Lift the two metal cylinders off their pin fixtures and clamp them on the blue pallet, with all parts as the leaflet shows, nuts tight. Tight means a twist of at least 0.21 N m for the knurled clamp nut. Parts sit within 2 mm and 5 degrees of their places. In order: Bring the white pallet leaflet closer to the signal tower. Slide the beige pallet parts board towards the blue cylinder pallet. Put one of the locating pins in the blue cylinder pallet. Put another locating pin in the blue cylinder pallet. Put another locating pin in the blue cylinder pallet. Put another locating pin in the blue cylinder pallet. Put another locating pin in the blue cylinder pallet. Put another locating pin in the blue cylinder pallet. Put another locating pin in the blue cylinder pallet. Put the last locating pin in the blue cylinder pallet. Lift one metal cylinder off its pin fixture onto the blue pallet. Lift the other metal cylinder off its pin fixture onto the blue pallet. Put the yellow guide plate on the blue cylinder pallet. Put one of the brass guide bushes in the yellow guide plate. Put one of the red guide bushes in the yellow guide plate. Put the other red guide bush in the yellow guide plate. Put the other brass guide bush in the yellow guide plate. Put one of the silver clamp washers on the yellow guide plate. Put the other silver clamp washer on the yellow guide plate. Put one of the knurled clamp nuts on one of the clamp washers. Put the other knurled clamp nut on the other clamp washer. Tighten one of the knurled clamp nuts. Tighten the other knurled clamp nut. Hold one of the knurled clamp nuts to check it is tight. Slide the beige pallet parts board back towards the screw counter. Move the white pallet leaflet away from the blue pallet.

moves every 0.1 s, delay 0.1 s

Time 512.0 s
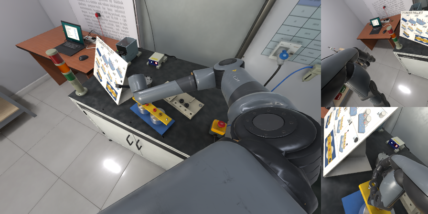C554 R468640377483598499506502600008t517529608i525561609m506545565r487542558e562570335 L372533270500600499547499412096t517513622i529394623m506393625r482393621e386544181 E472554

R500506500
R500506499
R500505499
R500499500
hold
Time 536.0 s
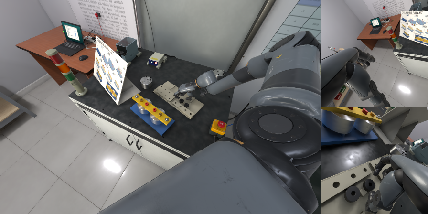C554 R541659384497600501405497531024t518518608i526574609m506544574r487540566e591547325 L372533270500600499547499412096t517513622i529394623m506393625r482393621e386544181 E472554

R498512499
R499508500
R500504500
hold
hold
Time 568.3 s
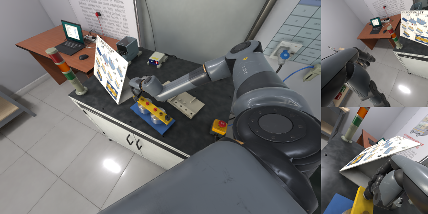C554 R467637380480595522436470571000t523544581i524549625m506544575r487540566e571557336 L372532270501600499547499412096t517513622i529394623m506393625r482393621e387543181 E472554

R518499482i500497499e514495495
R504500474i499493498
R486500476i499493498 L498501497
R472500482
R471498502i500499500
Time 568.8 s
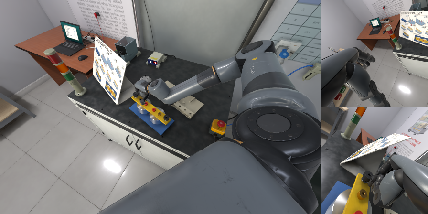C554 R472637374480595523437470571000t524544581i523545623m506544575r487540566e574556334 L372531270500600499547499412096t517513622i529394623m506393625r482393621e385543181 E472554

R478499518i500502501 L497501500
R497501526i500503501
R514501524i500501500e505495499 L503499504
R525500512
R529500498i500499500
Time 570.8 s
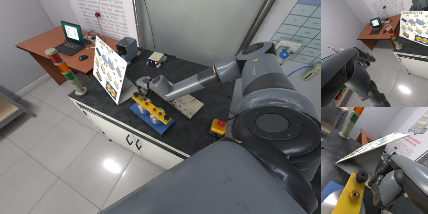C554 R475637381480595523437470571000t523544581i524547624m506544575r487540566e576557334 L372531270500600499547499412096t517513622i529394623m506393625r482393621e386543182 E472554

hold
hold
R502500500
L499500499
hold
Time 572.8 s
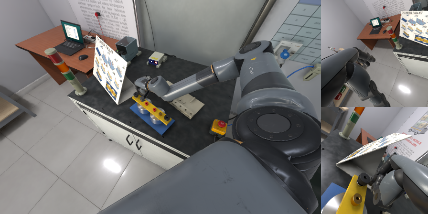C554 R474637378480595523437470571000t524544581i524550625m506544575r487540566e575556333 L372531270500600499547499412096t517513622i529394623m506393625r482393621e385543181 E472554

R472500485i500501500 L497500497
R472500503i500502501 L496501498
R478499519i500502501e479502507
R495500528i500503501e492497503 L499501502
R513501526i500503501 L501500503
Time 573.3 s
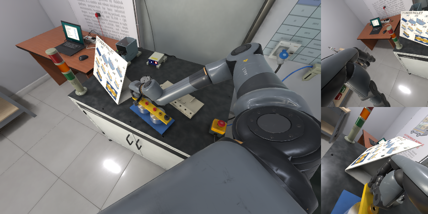C554 R465637376480595522436470571000t523543581i523546623m506544575r487540566e569559337 L372531270500600499547499412096t517513622i529394623m506393625r482393621e386543182 E472554

R528501514 L503499502
R534500502 L504498500
R523499496 L503498499
Ri500499500
Ri500499500 L498501499
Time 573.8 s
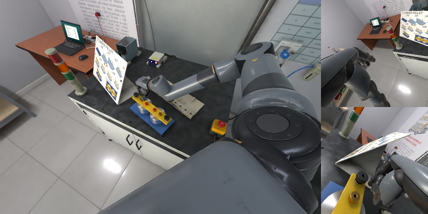C554 R475637381480595523437470571000t523544581i524548624m506544575r487540566e576557333 L372531270500600499547499412096t517513622i529394623m506393625r482393621e385543182 E472554

hold
R499501501
hold
R502496499i500499500 L502499499
R501491499
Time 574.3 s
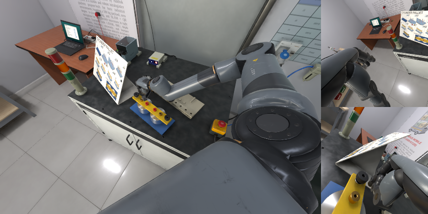C554 R475638381480595523437470571000t524544581i524548624m506544575r487540566e577557333 L372532270500600499547499412096t517513622i529394623m506393625r482393621e386543181 E472554

R498485499
R494480497
R494483497e496486503
R497492498e497492502
hold
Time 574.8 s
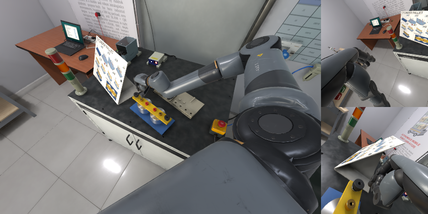C554 R473630380480595523437470571000t524544581i523547624m506544575r487540566e577552334 L372532270500600499547499412096t517513622i529394623m506393625r482393621e386543181 E472554

hold
hold
Rt500500502i500503501m500500501
Rt499498516i501515504m500501511
Rt496482536i503537504m500510531
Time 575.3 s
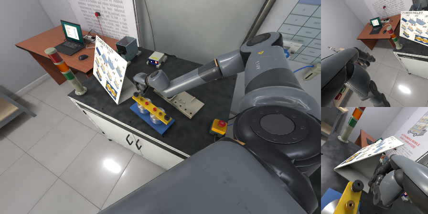C554 R473629380480595523437470571000t524544581i524548624m506544575r487540566e577551334 L372531270500600499547499412096t517513622i529394623m506393625r482393621e386543181 E472554

Rt494454540i504547501m500538546
Rt495448526i504542496m500559537
Rm500545519
Rt499481498i501515496m500527502
Rt500492498m500512499
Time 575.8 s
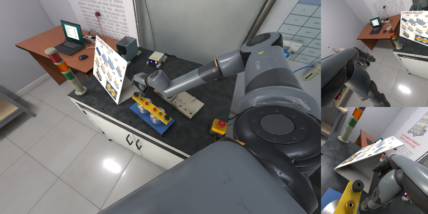C554 R473629380480595523437470571076t518500625i528596626m506588625r487540566e577551334 L372531270500600499547499412096t517513622i529394623m506393625r482393621e386543182 E472554

Rt500496499
hold
hold
R497500498496496496500t500505502i499495502m500494500
R493500497493492493500t500511502i499489502m500488500
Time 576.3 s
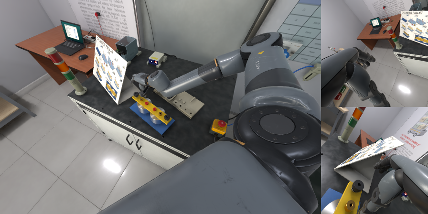C554 R473629380480595523437470571096t517487622i529606623m506607625r487540566e577551334 L372531270500600499547499412096t517513622i529394623m506393625r482393621e386543182 E472554

R491499497492490492500i499489501m500488500
R491500496492490491500t500511500i499489500m500488500
R491500495493490490500t500510500i499491499m500488500
R492502496494491491500t500510500i499490500m500488500
R494504497495492492500t499512500i499489500m500490500
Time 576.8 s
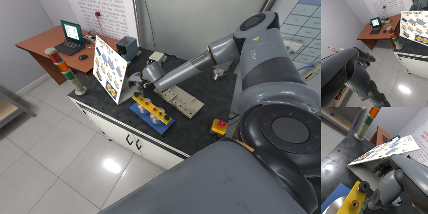C554 R469629377492599506422490562071t517502624i528590625m506589625r487540566e566539337 L372531270500600499547499412096t517513622i529394623m506393625r482393621e386543182 E472554

R497506499496494494500t500504500i500499500m500499500
R499504500498497497500t500507500i500498500m500498500r500501498
Rt500501500i500497500m500498500r500501500
Rt500503500r500500501
Ri500499500r500500501
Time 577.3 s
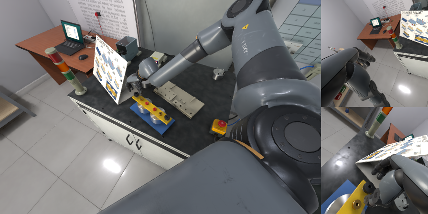C554 R467631376500600500416500555052t517513624i527582625m506581625r487541565e557532338 L372531270500600499547499412096t517513622i529394623m506393625r482393621e386543182 E472554

R500500500i500498500m500498500
R499504500t500504500i500495500m500495500
R499508500500500499500t500504500m500495500
R499510499t500504500i499495500m500495500
R500509499t500504500i499494500m500495500
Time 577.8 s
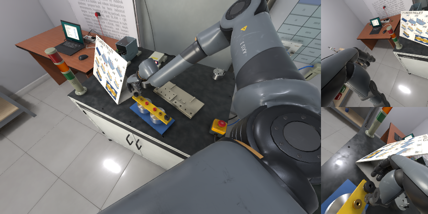C554 R467633376500600500416500555043t517516624i526576625m506576625r487540566e556533338 L372531270500600499547499412096t517513622i529394623m506393625r482393621e386543182 E472554

R500507499t500504500i499494500m500495500
R500504500t500505500i499494500m500495500
R500502500t500505500i499494500m500495500
Rt500505500i499494500m500495500
Rt500505500i499493500m500495500
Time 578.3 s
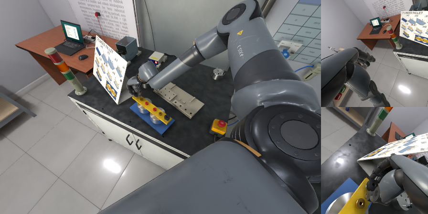C554 R467636376501600500416500555029t517522624i525568625m506568625r487540566e555536339 L372531270500600499547499412096t517513622i529394623m506393625r482393621e386543182 E472554

R500500500500503500500t500505500i500499500m500494500
R500500500500518500500t500505499i500495499m500497499e503508501
R501500500500535500500t501515496i499491497m500494497r500500498
R500500501501542500500t503525491i499486495m500489494r500500497e494512502
R500500501501541500500t504528490i499484494m500487494
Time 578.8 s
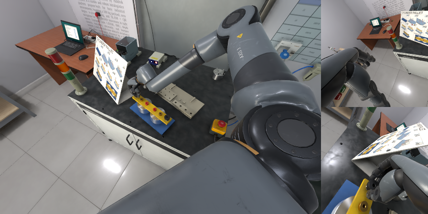C554 R467637376500600500433501574023t516526624i525565625m506565625r487541566e556540339 L372531270500600499547499412096t517513622i529394623m506393625r482393621e386543182 E472554

R500499500501526500500i499484494m500486494r500500497
Ri499484495r500500497
R500499500500501500500
Rm500487495r500500497
R500499500500503499500
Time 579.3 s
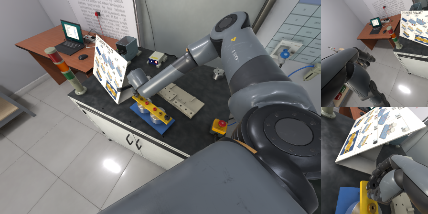C554 R467636376500600500467500594021t516527623i525564625m506564624r487541561e553542340 L372530270500600499547499412096t517513622i529394623m506393625r482393621e386542182 E472554

R500499501500516499500
R500499501500529500500t505527491r500501498
R500499501501535500500t505525492i499486495m500488495r500501498e476506501
R500499501501534499500t505527491i499485495
R500499501500522499500t506528491m500487495r500501499
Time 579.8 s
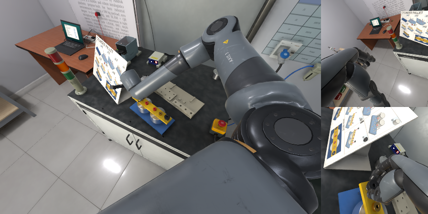C554 R467636376500600500495500600021t516526623i525564625m506564624r487541558e546544340 L372531270500600499547499412096t517513622i529394623m506393625r482393621e386542182 E472554

Rt506528490r500501499
Rr500501499
hold
R501499500501503500500
R501499501501515500500
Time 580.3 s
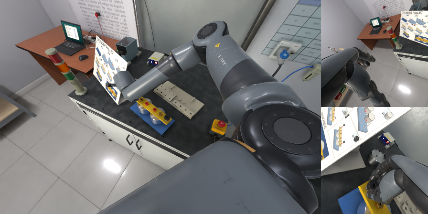C554 R467637376500600499520500598021t516526624i525563625m506564625r486543557e541547340 L372532270500600499547499412096t517513622i529394623m506393625r482393621e386543181 E472554

R501499501500527500500
R500499501500532500500e474509497
R500499501500532499500
R501499500500520499500
hold
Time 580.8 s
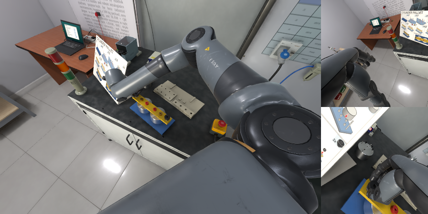C554 R467637376500600500556500583020t517526623i525562625m506565625r486543556e532550339 L372531270500600499547499412096t517513622i529394623m506393625r482393621e386543182 E472554

Rm500485493
hold
R501499499500502500500
R501499500500508500500
R501499500501513500500
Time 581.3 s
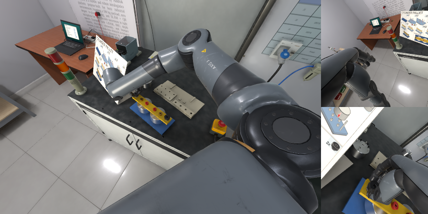C554 R467637376500600500566500575020t516526623i525562625m506565625r486543556e530551338 L372531270500600499547499412096t517513622i529394623m506393625r482393621e386542181 E472554

R501499500501516500500
R501498500500517500500
R501498500500517500500
R501499500500518500500t507528490
R500499499500518500500e486504494
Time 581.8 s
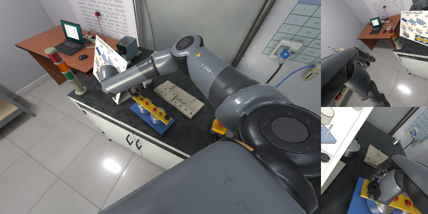C554 R467636376500600500582500557020t515526623i525562625m506565625r486543556e525554336 L372531270500600499547499412096t517513622i529394623m506393625r482393621e386542181 E472554

R500498499500516500500
R500499499501510500500
Rt509528490i499488496
R500498499500501500500
hold
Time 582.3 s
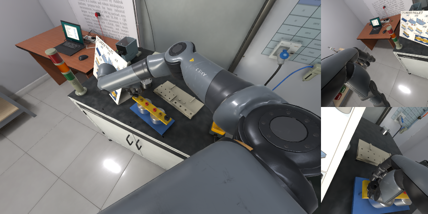C554 R467638376500600500593500536020t514527623i525561625m506565625r486543556e521557334 L372532270500600499547499412096t517513622i529394623m506393625r482393621e386543181 E472554

R500499500500502500500
R500499500500508500500
R500498500500514500500
R500499500500517500500
R500499500500516500500
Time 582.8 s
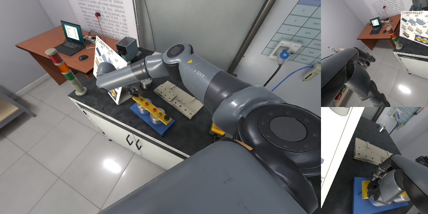C554 R467638377500600500596500526020t515527623i525562625m506566625r486543556e518558334 L372532270500600499547499412096t517513622i529394623m506393625r482393621e386543181 E472554

R500498499500510500500t510528491
hold
R499499498500501500500t503524491m500483492
hold
hold
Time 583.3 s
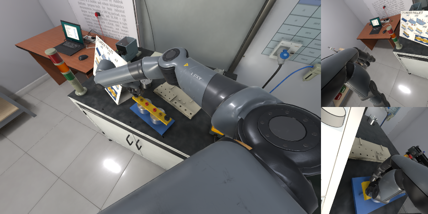C554 R467638377500600499599500511017t521530623i525560624m506566625r486543556e515560331 L372532270500600499547499412096t517513622i529394623m506393625r482393621e386543181 E472554

R500499499
Rt501524492m500482492
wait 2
Rt501520493i499492497m500485493
Rt500509498i500497499m500493498
Rt501500500i500501500m500501500
Rt500499500i500501500
Rt500499500i500502500m500501500
Rt500498500i500502500m500501500
Rt500496500i500504500m500504500r500500501
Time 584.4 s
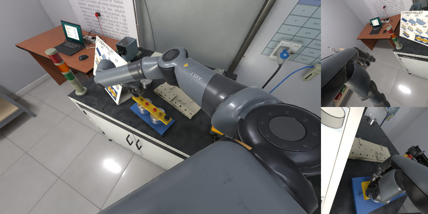C554 R467637377500600500599500511022t520527624i525563625m506569626r486543556e515560332 L372532270500600499547499412096t517513622i529394623m506393625r482393621e386543181 E472554

Rt498489500i501512500m500510499r500499505
Rt497492500i501513500m500507499r500497506
Ri501509500m500503499r500498507
Rt498499500i500503500r500499505
Rr500500504
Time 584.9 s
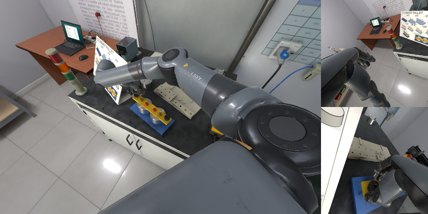C554 R467637377500600500599500511041t518518624i526576625m506576625r487540563e515560332 L372532270500600499547499412096t517513622i529394623m506393625r482393621e386543181 E472554

Ri500499500m500499500
R500500500
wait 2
R500500500500499500500
R500500499500485500500
R500499499500467500500
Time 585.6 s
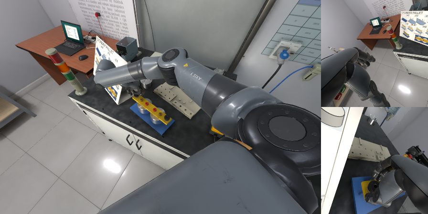C554 R467638377500600499599500512041t517518624i526575625m506575624r487540566e515560332 L372532270500600499547499412096t517513622i529394623m506393625r482393621e386543181 E472554

R500499498500457500500
R500499498500454500500e531481513
R500500499499454501500
R500500499499455501500
R500500499499455500500e533482506
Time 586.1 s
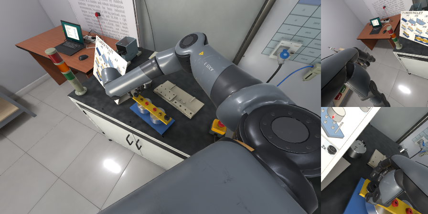C554 R466637377501600500571499570041t517518624i526575625m506575624r487540566e530552338 L372531270500600499547499412096t517513622i529394623m506393625r482393621e386543182 E472554

R500500499499455500500
R500500499499455501500
R501501499499456501500e536489501
R501500500500470501500
R501500500500488501500
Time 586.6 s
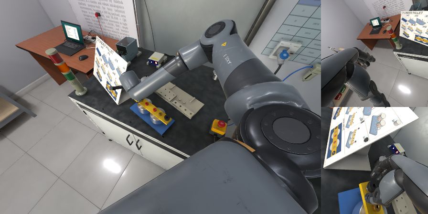C554 R466638376501600500487500599041t517518624i526575625m506575624r487540566e548546340 L372532270500600499547499412096t517513622i529394623m506393625r482393621e386544181 E472554

hold
hold
hold
hold
Rt500505500i500495500m500496500
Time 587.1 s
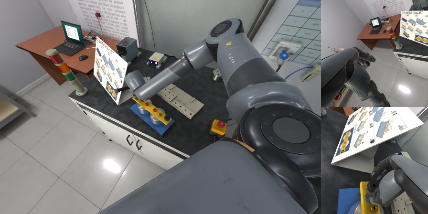C554 R467638376501600500476500597041t517518624i526575625m506575624r487540566e551545340 L372533270500600499547499412096t517513622i529394623m506393625r482393621e386544181 E472554

R502500501m500495500
R501500501t500505500i499495500m500495500
Rt500505500i499494500m500495500
Rt500504500i499494500m500495500
Rt500505500i499494500m500495500
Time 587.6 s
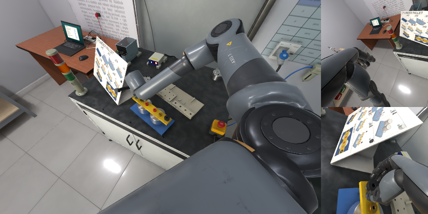C554 R467638376501600500477500597031t517523624i526570625m506570624r487540566e551545340 L372533270500600499547499412096t517513622i529394623m506393625r482393621e386544181 E472554

Rt500499500i499494500m500495500
Ri500499500m500495500
Rt500507498i500496498m500498499
R500500499500502500500t502519495i499492497m500495497r500500498
R500500500500516500500t503527492i499488496m500491496r500500497
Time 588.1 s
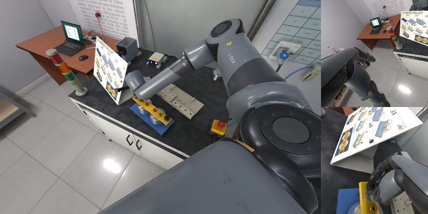C554 R467638376501600500477500597024t517523624i525564625m506564625r487540566e551545340 L372533270500600499547499412096t517513622i529394623m506393625r482393621e386544181 E472554

R500499501500532500500t502521494i499490497m500493497e478506501
R500499502501539500500t504522494i499489497m500492497r500500497
R501499502501538499500t507524493i499489497m500490496r500500497
R502499501500524499500t510527492i499489497m500488495e480505499
R504499500500510499500t509528490i499489496m500486494r500500497 L502499501
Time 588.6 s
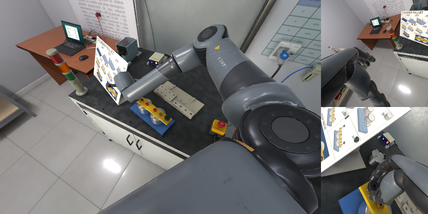C554 R467638376500600500521500598022t511526623i525562624m506565625r487540563e541549340 L372533270500600499547499412096t517513622i529394623m506393625r482393621e386544181 E472554

hold
Rt509528491r500501497
R504499500500502500500
R503499501500514500500
R503499501500524500500r500501499
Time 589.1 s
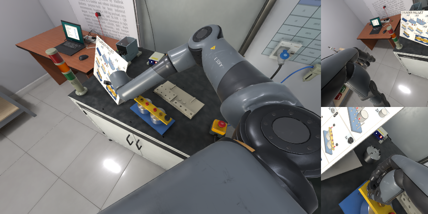C554 R467637376500600500536500593021t514527623i525562624m506565624r487541558e538549339 L372532270500600499547499412096t517513622i529394623m506393625r482393621e386543181 E472554

R503500501500519499500
Rt510528490r500501499
R502499500 L502499499
hold
L502499499
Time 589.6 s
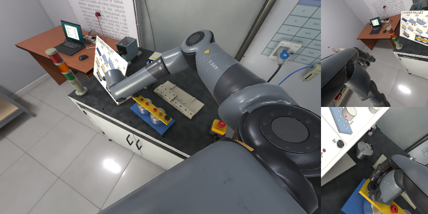C554 R467637376501600500557500582020t513526623i525561624m506565624r487542557e534552339 L372532270500600499547499412096t517513622i529394623m506393625r482393621e386543181 E472554

Re508512500
R501499500t512528490r500501500e513529499
R501499500500501501500e514538497
Re513539494
Re510539491
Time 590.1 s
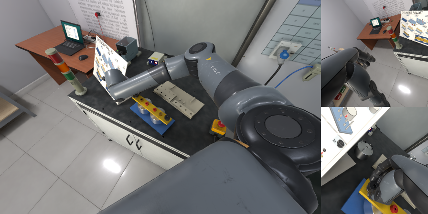C554 R467637376501600499557500582020t514527623i525562624m506565624r486543557e537561338 L372532270500600499547499412096t517513622i529394623m506393625r482393621e386543181 E472554

R500498500501501500500e506538489
Re502536487
Re500536484
Re498535482
R500497501e495533480
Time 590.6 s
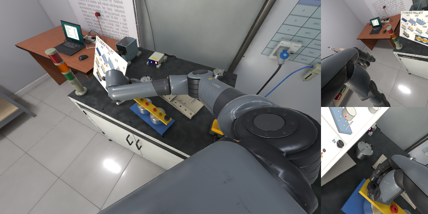C554 R467638376501600499557500582021t515527623i525562624m506565624r486543557e540582332 L372532270500600499547499412096t517513622i529394623m506393625r482393621e386543181 E472554

Re492532478
Rt512528490m500486494e490529477
R500497501t511527491m500487494e488526476
Rt505513497i499495499m500493498e490517482
R501498500501501500500t495497500i500501500m500499500
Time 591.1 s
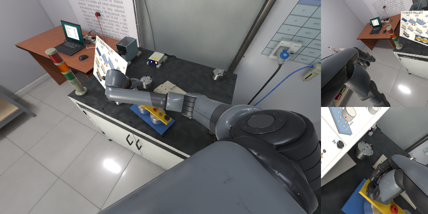C554 R467638376500600499556501583018t522529623i525561624m506565624r486543557e536598320 L372532270500600499547499412096t517513622i529394623m506393625r482393621e386543181 E472554

Rt495496500i500502500m500501500
Rt495497500i500503500m500502499
R501499499t495498500i500503500m500502499
R501499499t496497500i500504500m500503500
R500496499t498492499i501510500m500509500r500498504
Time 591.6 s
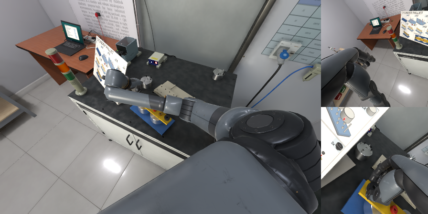C554 R467637377500600500557500582026t517523624i525564624m506567624r486543557e535600318 L372532270500600499547499412096t517513622i529394623m506393625r482393621e386543181 E472554

R500491500t500488499i501514500m500512500r500499505
R501487498500497500500t501492500m500509500r500499505
R502485494500492500500t502497500r500499505
R503488491500487500500r500499504
R504492490500484500500r500499504
